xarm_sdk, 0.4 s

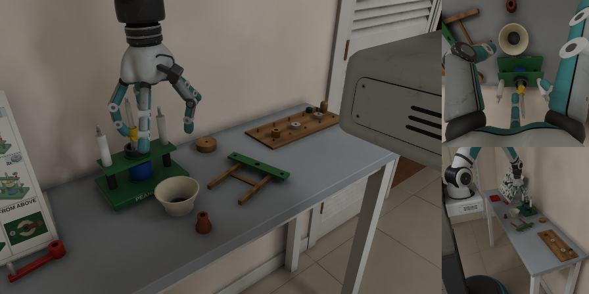R 515 270 1040, 0 0 -100, 79 62 0, 108, tips 0 -63 147, 113 -37 129, 36 50 147, -36 50 147, -113 -37 129. Base. Camera -6 458 1288, 74 -46 -49, -55 -83 -4
arm.set_servo_cartesian([515.0, 269.8, 1040.2, 179.9, 0.1, 128.2])
arm.set_gripper_position(582)
arm.move_thumb(0.0, -62.6, 146.5)
arm.move_index(112.5, -36.9, 129.4)
arm.move_middle(36.2, 50.2, 147.0)
arm.move_ring(-36.5, 50.0, 147.0)
arm.move_little(-112.6, -36.8, 129.2)
base.move(0.0, 0.0, 0.0)

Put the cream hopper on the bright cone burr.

arm.set_servo_cartesian([484.2, 262.6, 947.7, 180.0, 0.2, 125.9])
arm.set_gripper_position(600)
arm.move_thumb(0.0, -63.9, 146.5)
arm.move_index(113.1, -37.2, 128.8)
arm.move_middle(37.3, 51.9, 146.9)
arm.move_ring(-37.7, 51.3, 146.9)
arm.move_little(-112.4, -36.0, 129.4)
base.move(0.0, 0.1, 0.0)
